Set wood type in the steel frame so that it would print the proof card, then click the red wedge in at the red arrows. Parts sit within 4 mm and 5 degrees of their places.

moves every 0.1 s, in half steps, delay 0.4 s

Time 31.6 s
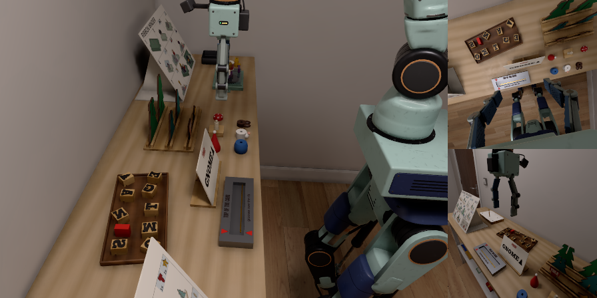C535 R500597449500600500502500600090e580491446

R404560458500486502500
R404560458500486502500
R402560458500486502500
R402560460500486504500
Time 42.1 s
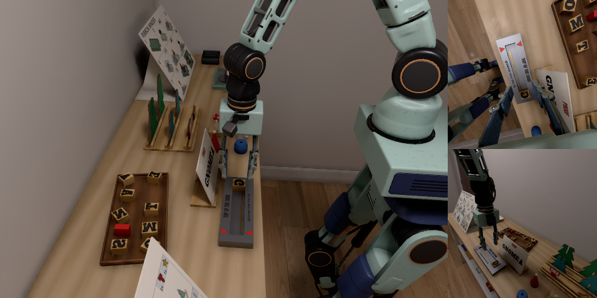C535 R513645431500600501400500508050e559503456

R380514493500540502500e434564495
R378516501500540502500e437566488
R378518503500540502500e441570482
R376518503500540502500
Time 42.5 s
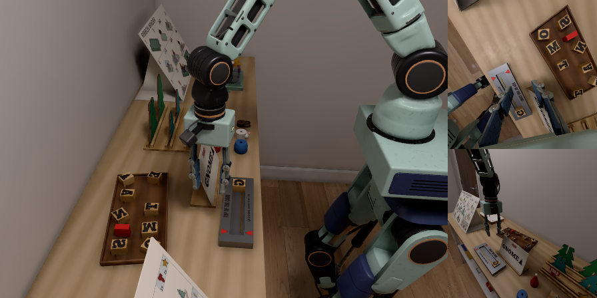C535 R490643416501600500405501531050e546512448

R382518503500538502500
R384516503500538504500
R402522500500532504500
R434532501500520504500
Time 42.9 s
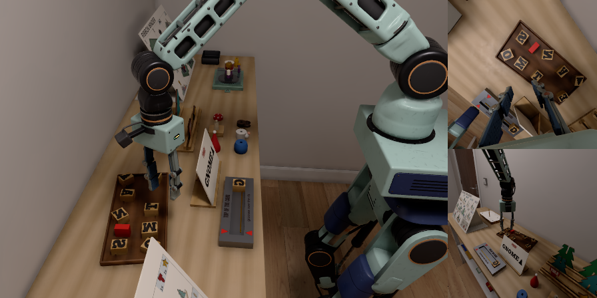C535 R467646417502600500416501555050e535524446

R464538501500510504500
R484536503
R496526502
R500512500500500502500
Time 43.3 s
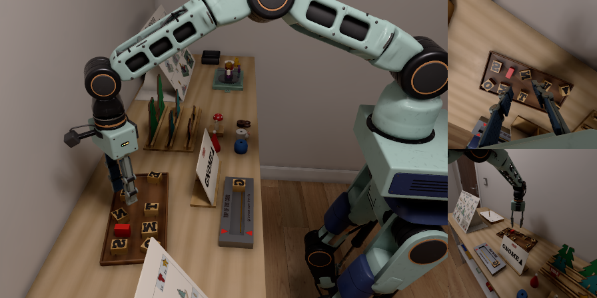C535 R444651417501600500433501575050e522548438

R500504500
hold
hold
hold
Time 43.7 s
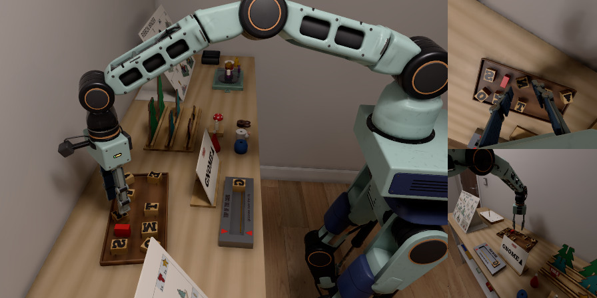C535 R442657417500600500435500576050e521553438

R500510500
R500520502500502500500
R500528502
R498532500
R498530500
R500524500500502500460
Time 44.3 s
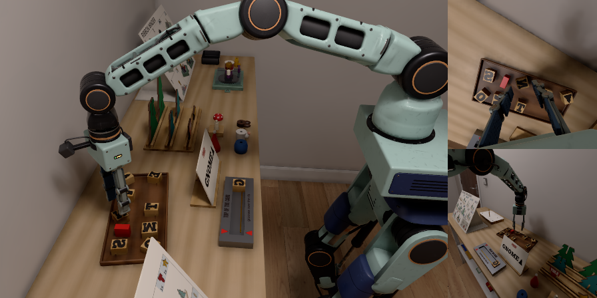C535 R442658417500600500435500576050e520553438

R500510500500502500460
R500504500500500500460
R500500500500500500460
R500500500500500500490
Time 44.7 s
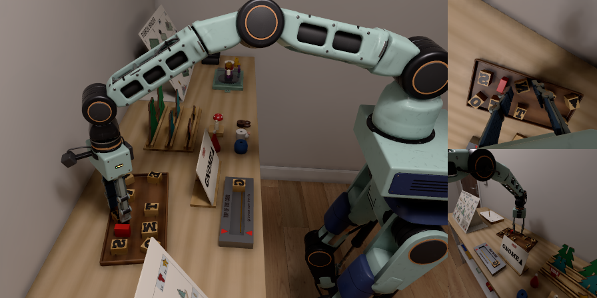C535 R442665418500600500436500577050e519558437

R500500500500500500490
R500498500500500500490
R500482500
R502460500
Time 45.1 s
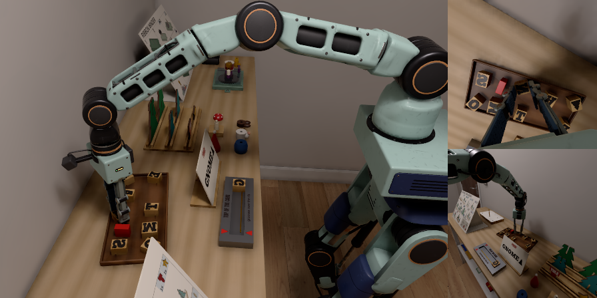C535 R442665417500600500436500577033e519558437

R508430500500504500500
R520412497500510500500
R556428492500534500500
R596462488500558498500
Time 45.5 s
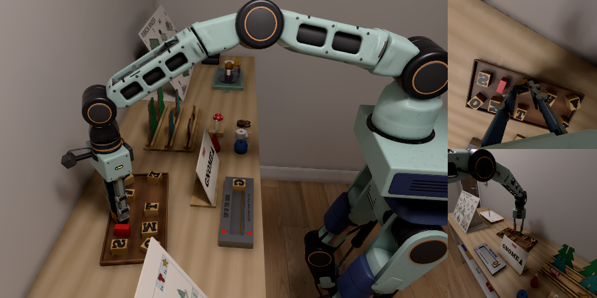C535 R442661417500600500436500577033e520555437

R616480485500568498500
R620484485500572498500e560406488
R618486485502572498500e559420482
R618488485500572496500e563428473
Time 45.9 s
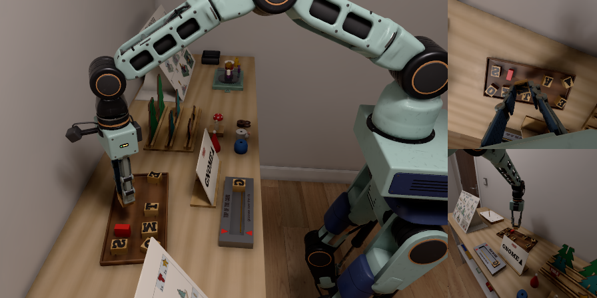C535 R454647416499600500457500590033e528535438

R614488488500572496500e563436471
R610490492500572498500
R598494504500572498500
R587498517500572498500
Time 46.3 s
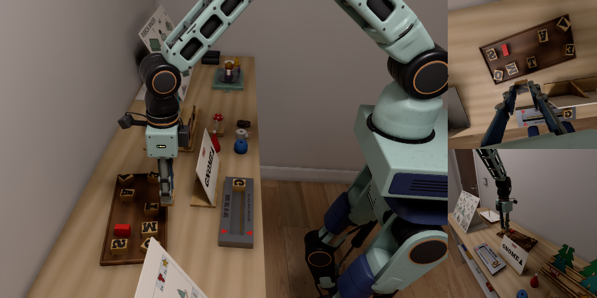C535 R476644413499600500503500600033e538519436

R573504533500572498500
R560508546502570498500
R546514558500572498500
R535518571500572498500
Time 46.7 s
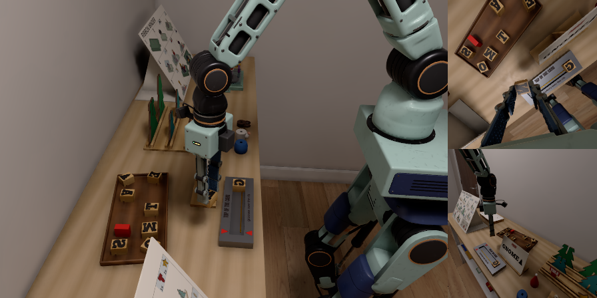C535 R501643413499600500560501580033e555504429

R527522579500570498500
R523524577500568498500
R519532563502554500500
R514538545502538500500
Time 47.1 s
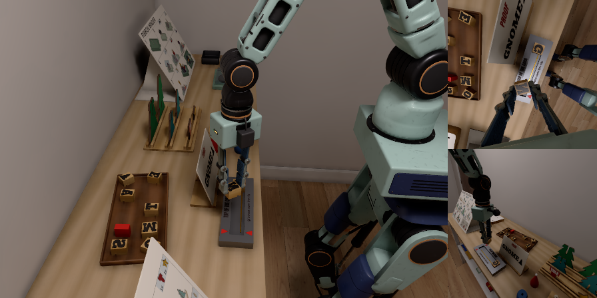C535 R512645425500600500593500537033e559501430

R507540524502520500500
R502534508500506500500
R500520500
hold
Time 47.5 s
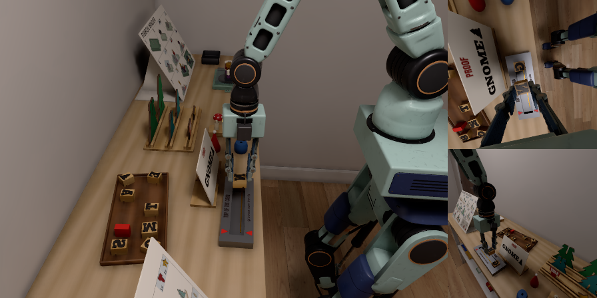C535 R516652439500600500600500496033e556503434

R500500500
hold
hold
R496502502
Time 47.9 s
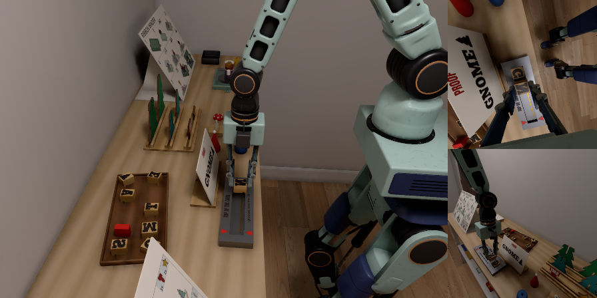C535 R517657440500600500600500493033e552506434

R494504504
R496512502
R498522500
R498526500
R500524500
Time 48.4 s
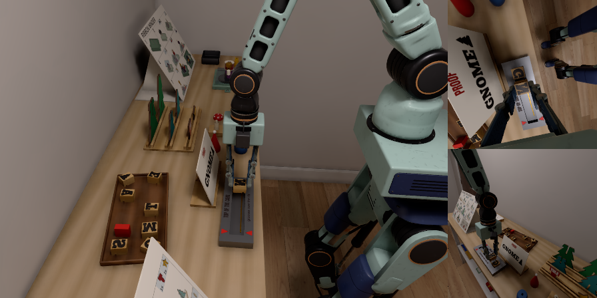C535 R516657441500600500600500493033e551507435

R500520500
R498518502
R498510504
R498504506
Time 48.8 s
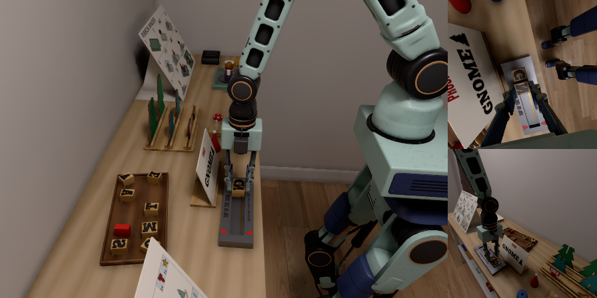C535 R516662441501600500600499493033e548509435

R498506508
R498506510
hold
R498506510
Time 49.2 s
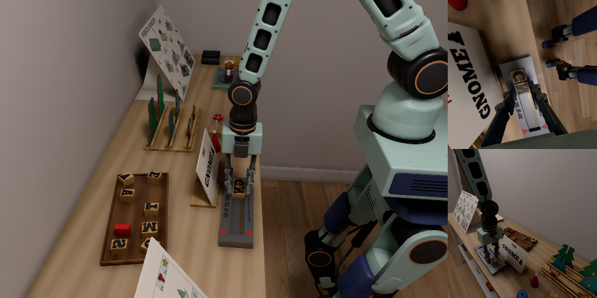C535 R516664441500600499600500494033e546511436

hold
hold
R498506508502502500517
hold
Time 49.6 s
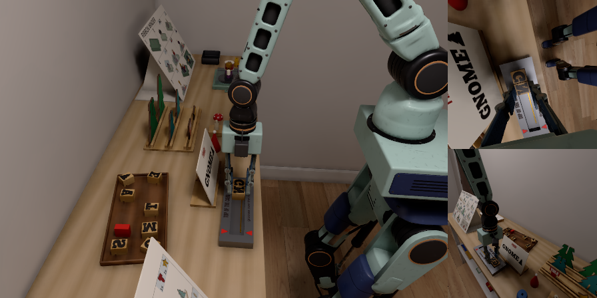C535 R516664441500600499600500494033e546511437

hold
hold
R502496498
R500480500
R500460498500496500500
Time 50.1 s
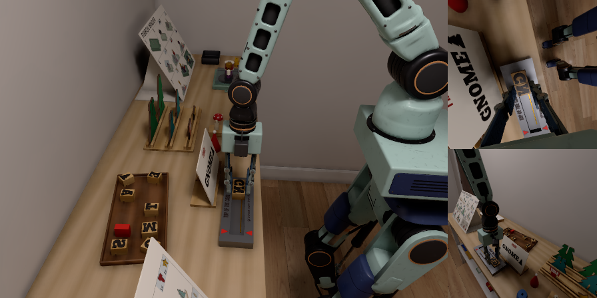C535 R516665442500600499600500493046e545512437

R500438488500482500500
R499430476500466500500
R496448462500448500500
R494476452502434500500
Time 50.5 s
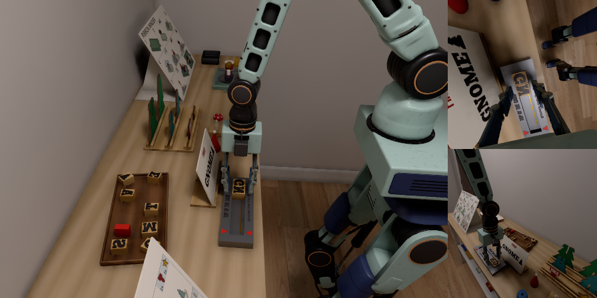C535 R515662442500600500600500493050e548509436

R492490446502426500500
R492492446500426498500e500500502
R486494451498428498500
R478496455498428500500
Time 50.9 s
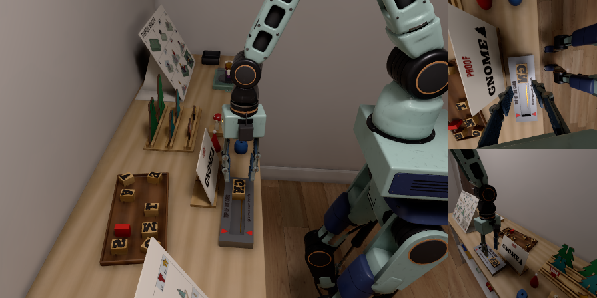C535 R515650436500600500597500523050e557502433

R470496455500428500500
R462498455500428500500
R456500458498428500500
R448500460498428500500
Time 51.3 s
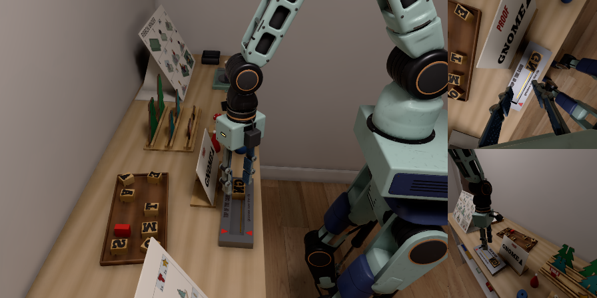C535 R512648425500600500570500572050e556503433

R443500464500428500500
R439502464500428500500
R433504465498428500500
R429504467498428500500
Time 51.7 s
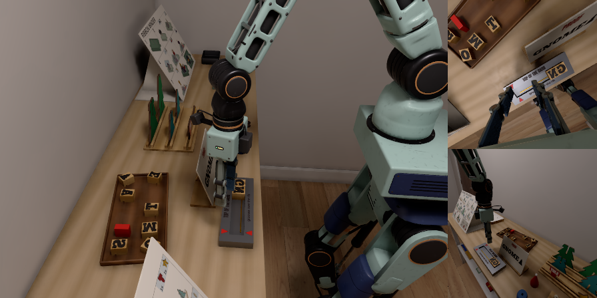C535 R503648415500600500521500598050e551507434

R427504467500428502500
R429504465500428502500
R429504465498428500500
R431506469498430500500
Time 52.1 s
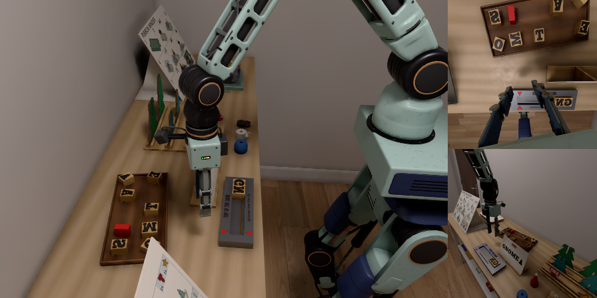C535 R489648407501600500467500594050e541516436

R441516472498442502500
R457528478500456502500
R475536487500474502500e478540499
R490534494
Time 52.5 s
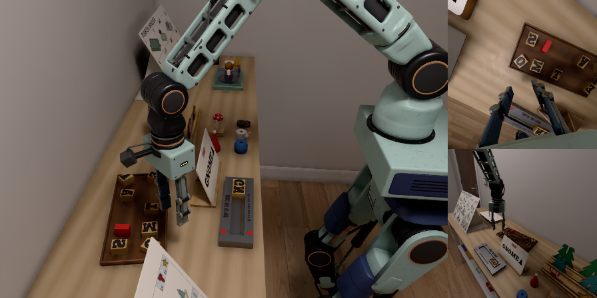C535 R474649400501600500423501563050e532528437

R498520500
hold
hold
R500500502
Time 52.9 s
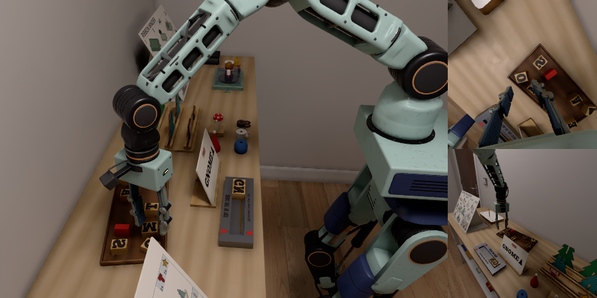C535 R466655396501600500408501539050e527537436

hold
hold
hold
R498508494
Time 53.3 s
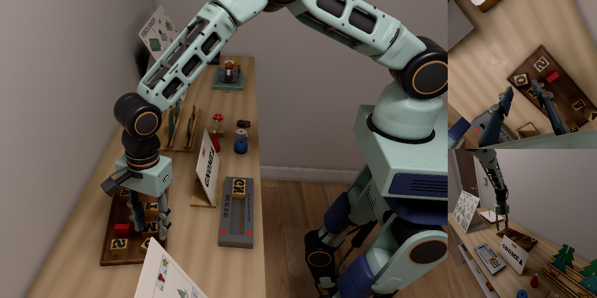C535 R466657396500600500408500539050e526537436

R498518488500502500500
R497528486
R498532488500502500500
R498528494
R498522496
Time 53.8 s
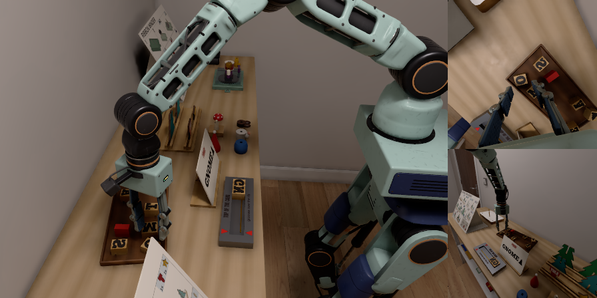C535 R465658396500600500408500540050e526538436

R500512500
hold
hold
R500500500500500500460
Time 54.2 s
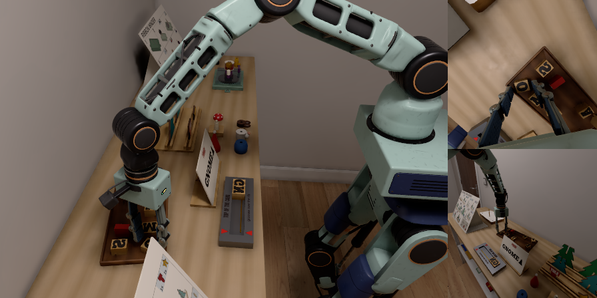C535 R465665394500600500409500541050e524543433

R500500500500500500460
R500500500500500500460
R500500500500500500460
hold
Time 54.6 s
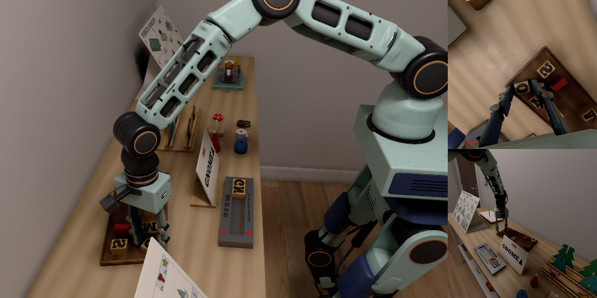C535 R465665394500600500409500541050e524543433

hold
R500498500
R500486500
R500470500
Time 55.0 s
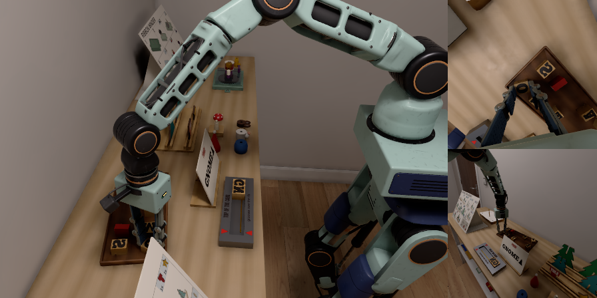C535 R465665394500600500409500541033e524543433

R500446500
R502430500
R500436500
R500460500
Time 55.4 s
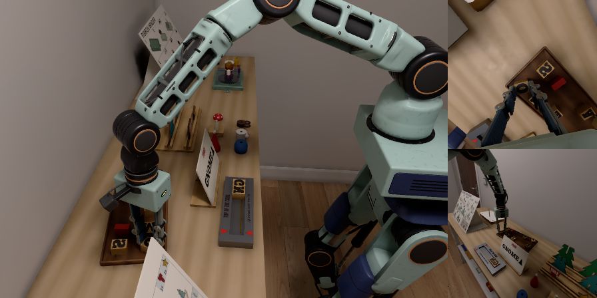C535 R465662394500600500409500541033e525541433

R500482500
hold
hold
hold
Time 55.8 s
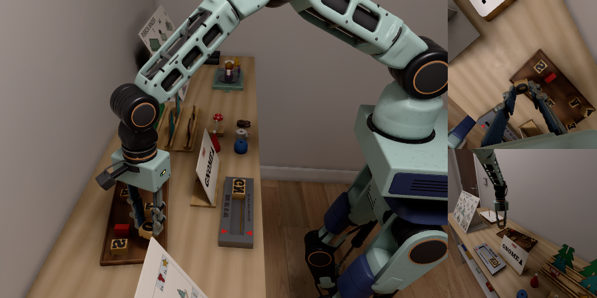C535 R465650394500600500409500541033e528534435

R516502509500510500500
R537502519500524500500
R567500535500542502500
R594500548500558500500
R610502558500568498500
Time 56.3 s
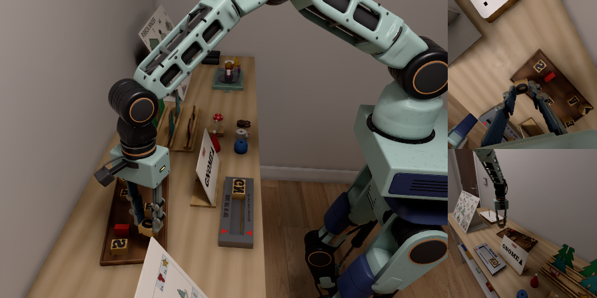C535 R465649394500600500409500542033e529533435

R614502560500572498500
R612502558500572498500
R608502556500572498500
R590502550500570496500
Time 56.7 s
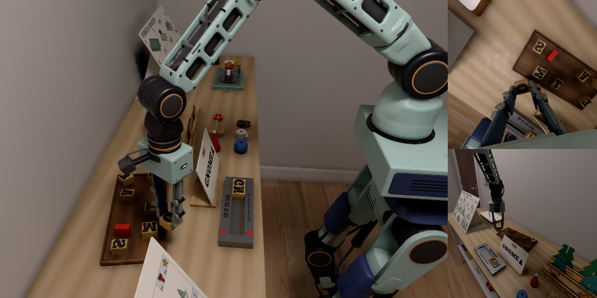C535 R482650402499600500429499571033e539518437

R572502543502572496500
R551502536502572498500
R539500532500572498500
R527498529500572498500
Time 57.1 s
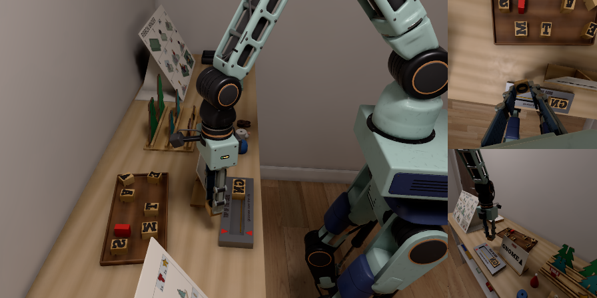C535 R503650413498600499470500595033e549508437

R517500527500572500500e512494498
R507500522502572500500
R501498520500570500500
R495498518500572500500
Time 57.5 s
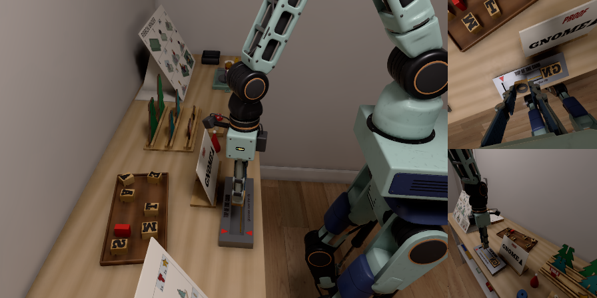C535 R516650422500600499531501595033e557502435

R493500518500570500500
R493502516502572500500
R493506516500570500500
R493512516500568500500
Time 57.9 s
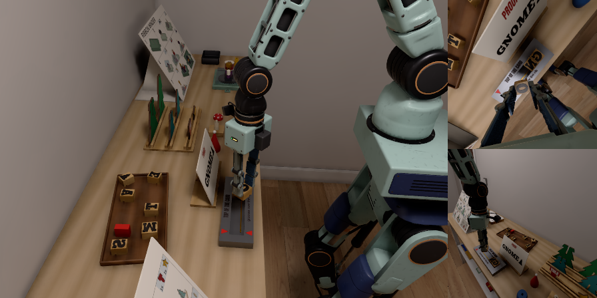C535 R518650427500600500576501565033e558502433

R493520514500558500500
R494528508500536500500
R498532504500516500500
R500522502
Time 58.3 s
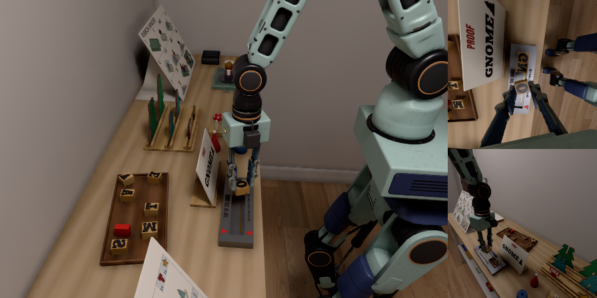C535 R516651431500600500599500517033e557503431

hold
hold
hold
hold
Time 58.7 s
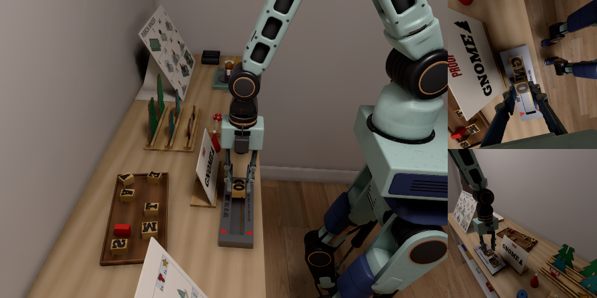C535 R515657433500600500600500493033e552507430

R502512498
R502524498
R500526500
R500524500
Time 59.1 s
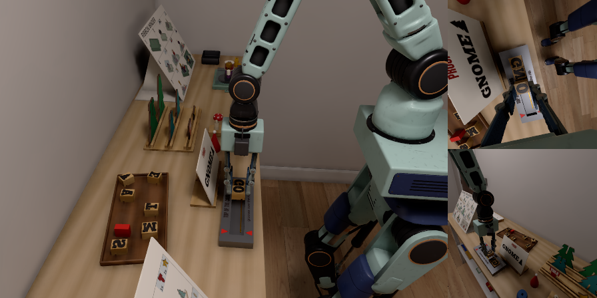C535 R515657433500600500600500493033e552507430

R500520500
R500516500
R500510504
R500504506
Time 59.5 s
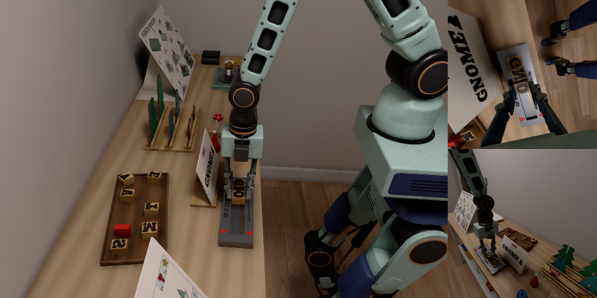C535 R515662433500600500600500493033e548510430

R500502508
R500502510
hold
hold
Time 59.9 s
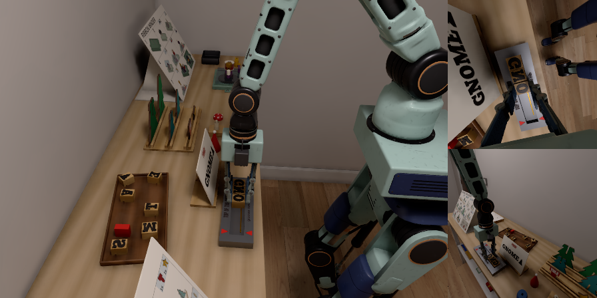C535 R515664433500600499600500494033e546511431

R500502504502500500517
hold
hold
hold
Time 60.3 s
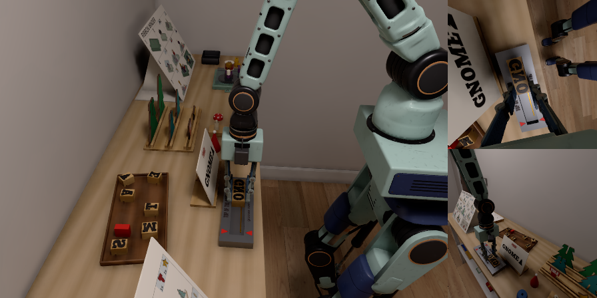C535 R515664434500600500600500493033e546511431

R500498498
R500484500
R500464498500498500500
R498442488500488500500
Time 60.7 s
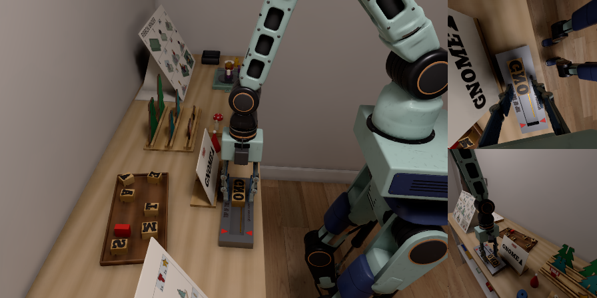C535 R515665434500600500600500493050e546512431

R493430474500476500500
R486450455500456500500
R480480439500440498500
R465496435500432498500e486512493
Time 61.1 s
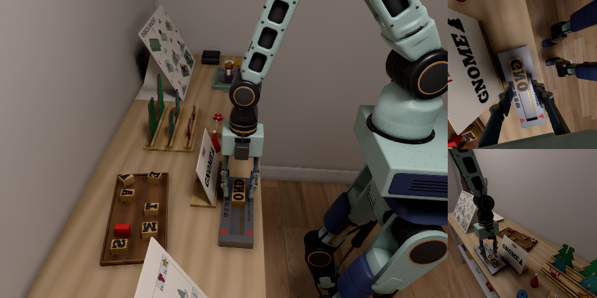C535 R515657433499600500600501497050e552507430

R454498444500432500500e476518499
R440498456500432500500
R428500463500432500500
R417500469498432500500
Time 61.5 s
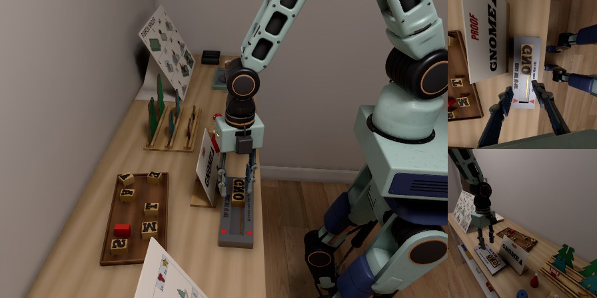C535 R510650421500600500593500537050e555504427

R411498475498434500500
R407498480498434500500
R405498480500432502500
R401498482500432502500
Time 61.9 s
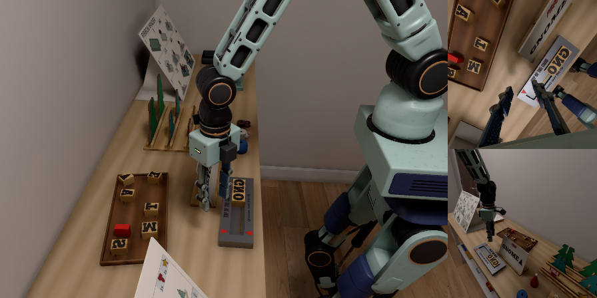C535 R495650413500600500562499578050e547511428

R405502482498434502500
R425514487498448502500
R452526492500466502500
R476534495500482502500
